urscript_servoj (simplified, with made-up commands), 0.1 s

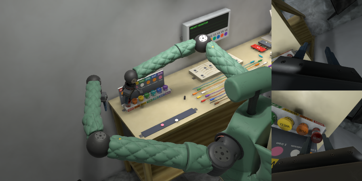R joints 111 14 -109 88 100 -68 50, 843 133 75, 23 10 -97, -38 92 0, 37. L joints 114 46 -110 87 106 -89 -16, 867 338 127, 0 0 -100, 80 60 0, 60. Torso joints 443. Base. Camera -366 1003 1279, 63 -49 -61, -68 -72 -12
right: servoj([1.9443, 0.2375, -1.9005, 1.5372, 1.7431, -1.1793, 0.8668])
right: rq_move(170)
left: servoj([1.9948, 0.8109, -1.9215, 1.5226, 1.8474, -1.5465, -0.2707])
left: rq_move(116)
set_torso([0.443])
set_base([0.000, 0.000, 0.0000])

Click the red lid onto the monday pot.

right: servoj([1.9452, 0.2356, -1.9082, 1.5390, 1.7431, -1.1711, 0.8694])
right: rq_move(195)
set_base([0.000, 0.000, -0.0001])
